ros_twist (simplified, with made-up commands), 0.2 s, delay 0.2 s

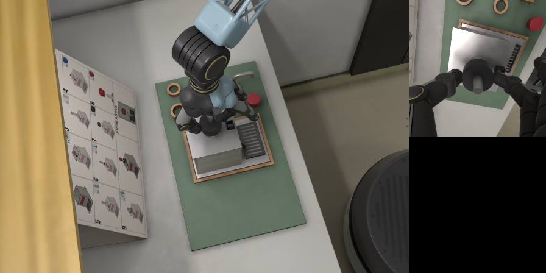R 769 11 190, 0 0 -100, -89 -46 0, 45, tips 0 -35 175, 30 95 176, 0 33 177, -30 96 176. Camera 670 555 1307, 9 -41 -91, -100 -6 -7

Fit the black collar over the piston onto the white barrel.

twist: {linear: {x: 0.000, y: 0.001, z: -0.007}, angular: {x: 0.00, y: 0.01, z: -1.18}}
gripper: {position: 0.030}
thumb: {thumb_x: 0.000, thumb_y: 0.000, thumb_z: 0.000}
index: {index_x: 0.000, index_y: 0.000, index_z: 0.000}
middle: {middle_x: 0.000, middle_y: 0.000, middle_z: 0.000}
ring: {ring_x: 0.000, ring_y: 0.000, ring_z: 0.000}
